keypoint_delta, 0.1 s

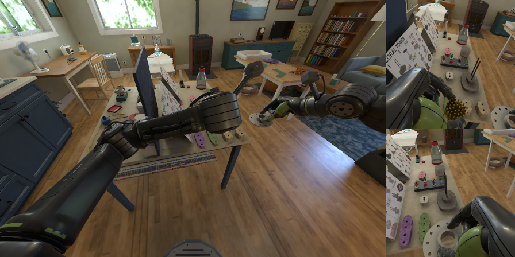R 269 302 404, -58 80 16, 26 -1 97, 17, tips 15 23 124, 15 66 125, 6 45 62, -10 43 56, -22 41 51. L 127 259 361, 63 68 37, 51 0 -86, 18, tips 18 -24 124, 18 -67 126, 6 -45 62, -10 -43 56, -22 -42 51. Base. Head 0 42. Camera 622, 0 67 74, 100 0 0

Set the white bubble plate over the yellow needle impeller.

R499499499504500514496500485t501513497i502488497m500500500r500500500l500500500 L499499499492500512508500486t502474492i502526491m500500500r500500500l500500500 B486561472
